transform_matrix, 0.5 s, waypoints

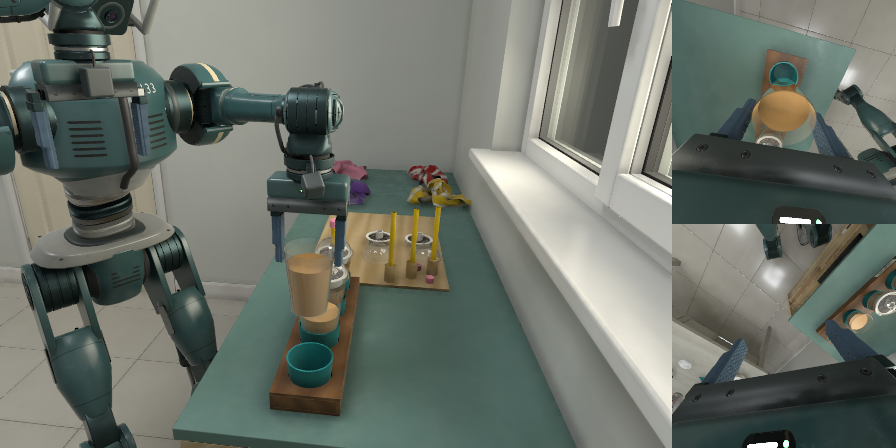R 350 -121 392, 0 0 -100, 0 100 0, 110. L 561 75 243, -1 0 -100, -80 -60 1, 77. Base. Camera 1018 -344 530, -65 67 -36, 72 70 1
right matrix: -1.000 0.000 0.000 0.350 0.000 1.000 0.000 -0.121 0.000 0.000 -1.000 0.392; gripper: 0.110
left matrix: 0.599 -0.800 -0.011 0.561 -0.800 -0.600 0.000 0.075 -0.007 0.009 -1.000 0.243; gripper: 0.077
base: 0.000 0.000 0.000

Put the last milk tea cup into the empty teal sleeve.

left matrix: 0.600 -0.800 -0.007 0.569 -0.800 -0.600 -0.002 0.069 -0.003 0.007 -1.000 0.241; gripper: 0.063
